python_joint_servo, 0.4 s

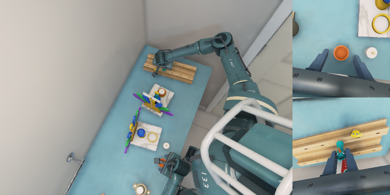R joints 75 62 -105 82 65 -69 116, 461 -488 76, 2 -35 -94, 100 7 -1, 21. L joints 26 22 -86 125 8 -102 -94, 247 30 52, 34 -1 -94, -5 -100 -1, 64. Torso joints 488. Base. Camera 253 124 1163, 19 -32 -93, -91 -42 -4
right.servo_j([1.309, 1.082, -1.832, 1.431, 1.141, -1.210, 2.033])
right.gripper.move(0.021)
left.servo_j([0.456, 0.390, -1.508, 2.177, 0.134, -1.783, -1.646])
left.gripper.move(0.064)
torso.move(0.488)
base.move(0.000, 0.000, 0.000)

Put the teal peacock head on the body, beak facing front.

right.servo_j([1.380, 1.198, -1.802, 1.664, 1.102, -1.302, 2.020])
right.gripper.move(0.000)
left.servo_j([0.456, 0.390, -1.509, 2.178, 0.133, -1.783, -1.646])
